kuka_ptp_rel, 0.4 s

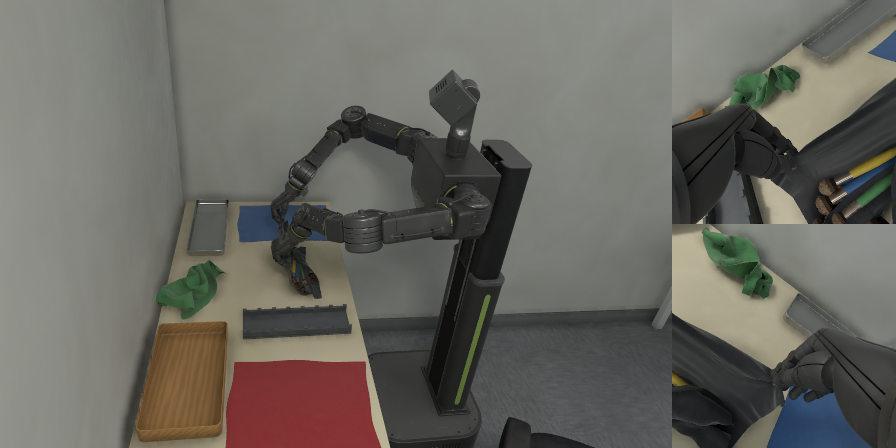R joints 94 57 -116 105 60 -46 69, 537 -237 119, -13 14 -98, 99 -5 -14, 0, tips 14 42 104, 19 47 107, 3 42 105, -11 38 102, -23 40 92. L joints 91 18 -112 93 59 -54 91, 543 -22 118, -15 -17 -97, -99 5 14, 0, tips 13 -34 105, 19 -44 106, 3 -41 105, -10 -38 102, -23 -40 92. Torso joints 737. Base. Camera 636 1297 1069, -16 -84 -52, -99 14 7

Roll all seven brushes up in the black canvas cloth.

R: PTP_REL {A1 -0.48, A2 -0.67, A3 0.17, A4 -0.97, A5 -0.92, A6 0.25, A7 0.83}
R: GRIP(0.2)
L: PTP_REL {A1 -0.34, A2 -0.47, A3 -0.26, A4 -0.99, A5 -1.06, A6 0.24, A7 0.08}
L: GRIP(0.5)
